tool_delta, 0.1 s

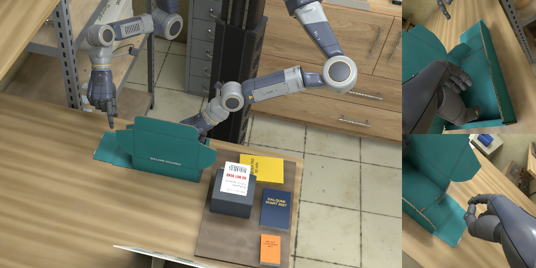R -213 1210 1179, 9 100 -2, -3 -2 -100, 0, tips 32 78 94, 29 110 122, 5 40 64, -10 38 59, -22 37 54. L 40 1253 1086, 1 100 -10, 100 0 6, 40, tips 15 -19 124, 21 -74 126, 4 -74 125, -12 -75 122, -27 -76 109. Base. Camera 2174, 5 74 67, 100 -6 0

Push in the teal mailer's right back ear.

R511511516503500492500t501500500i500500500m500500500r500500499l500500501 L505493537500499499499t500500500i500499500m500500500r500500500 B500500500
